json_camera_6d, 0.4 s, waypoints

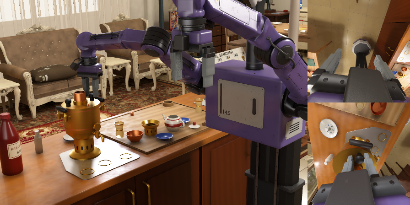R -258 -38 1838, 3 96 29, 92 8 -38, 32. L 97 -61 1120, 4 96 29, -68 -19 71, 94. Base. Camera 1684, -3 -96 -29
{"right": {"position": [-0.258, -0.038, 1.838], "rotation": [0.383, -0.284, 0.879, 0.923, 0.082, -0.376], "gripper": 0.032}, "left": {"position": [0.097, -0.061, 1.120], "rotation": [-0.737, 0.223, -0.639, -0.675, -0.193, 0.712], "gripper": 0.094}, "base": [0.000, 0.000, 0.000]}

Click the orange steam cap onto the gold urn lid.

{"right": {"position": [-0.259, -0.058, 1.832], "rotation": [0.380, -0.285, 0.880, 0.925, 0.084, -0.372], "gripper": 0.032}, "left": {"position": [0.097, -0.061, 1.119], "rotation": [-0.737, 0.222, -0.639, -0.675, -0.193, 0.712], "gripper": 0.094}, "base": [0.000, 0.000, 0.000]}
